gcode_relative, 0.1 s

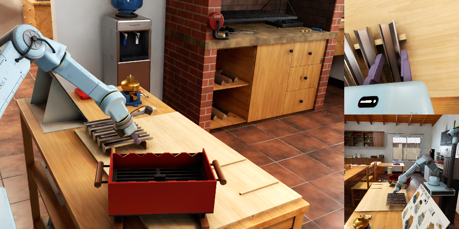R 633 298 52, 50 1 -86, 1 -100 0, 39. Base. Camera 123 -796 657, 47 79 -38, 87 -50 4

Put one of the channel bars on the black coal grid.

G91 G1 X0.2 Y0.1 Z-0.4
